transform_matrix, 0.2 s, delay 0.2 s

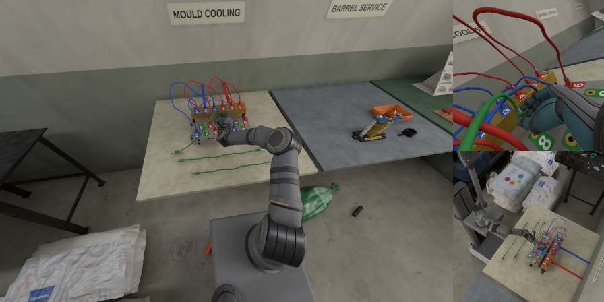R 717 85 111, 83 50 -24, 51 -86 -3, 8, tips 13 29 104, 20 50 105, 6 49 104. Base. Head -9 52. Camera 13 146 675, 62 -9 -78, -15 -99 0
matrix: 0.221 0.508 0.833 0.717 0.099 -0.861 0.499 0.085 0.970 -0.028 -0.241 0.111; gripper: 0.008; thumb: 0.013 0.029 0.104; index: 0.020 0.050 0.105; middle: 0.006 0.049 0.104
base: 0.000 0.000 0.000
head: -0.149 0.899

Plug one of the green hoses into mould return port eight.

matrix: 0.222 0.507 0.833 0.717 0.097 -0.861 0.499 0.085 0.970 -0.030 -0.241 0.102; gripper: 0.000; thumb: 0.015 0.044 0.099; index: 0.019 0.041 0.102; middle: 0.005 0.044 0.101
